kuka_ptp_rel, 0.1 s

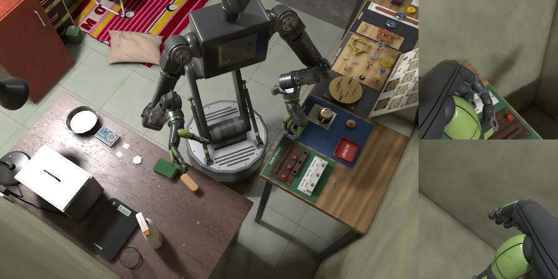R joints 21 33 13 139 21 -72 104, 493 -301 1215, 84 54 -7, 54 -84 6, 96, tips 15 -12 123, 21 106 124, 4 106 125, -13 107 122, -28 104 102. L joints 25 32 -40 138 3 -86 85, 449 88 987, 40 -47 -79, -90 -38 -22, 0, tips 18 -39 106, 20 -50 108, 7 -45 63, -10 -43 56, -22 -42 51. Torso joints 434. Base. Camera 994 -392 2338, -43 12 -90, 33 94 -3

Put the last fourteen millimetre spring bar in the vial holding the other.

R: PTP_REL {A1 -0.04, A2 0.02, A3 0.07, A4 0.10, A5 0.05, A6 -0.05, A7 0.02}
L: PTP_REL {A1 -0.03, A2 0.01, A3 -0.01, A4 0.10, A5 -0.05, A6 -0.06, A7 0.01}
SET_base({forward 6.6, left 1.1, turn_left 1.26})
